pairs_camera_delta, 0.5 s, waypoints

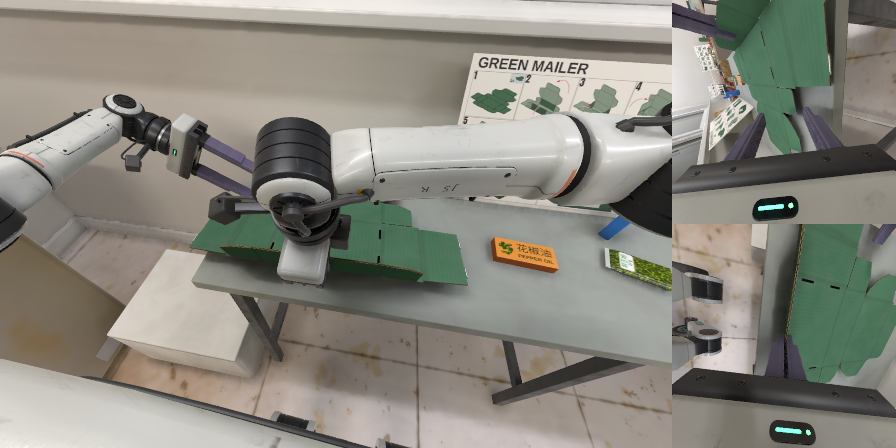R -22 63 451, 4 41 91, 15 -90 40, 3. L -187 -93 601, 84 44 32, -52 49 70, 70. Base. Head 12 50. Camera 464, 0 -64 -77

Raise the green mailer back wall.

R: position x=+0 y=-26 z=-27 rotation rx=-4.6 ry=-0.6 rz=+0.4 grip=-3 | L: position x=+32 y=+8 z=+1 rotation rx=+0.2 ry=-0.5 rz=+0.2 | base forward=+0 left=+0 turn_left=+0.0
